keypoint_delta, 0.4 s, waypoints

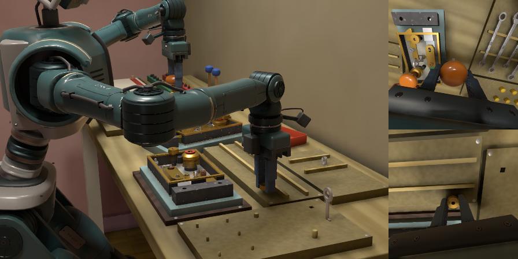R 136 437 1098, 0 100 0, 47 0 -88, 23. L -65 311 1610, 0 100 0, -32 0 95, 51. Base. Camera 460, -1 27 96, 100 3 0

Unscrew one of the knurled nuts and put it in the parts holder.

R500504500506500490495500509 L500500500503500490496500509
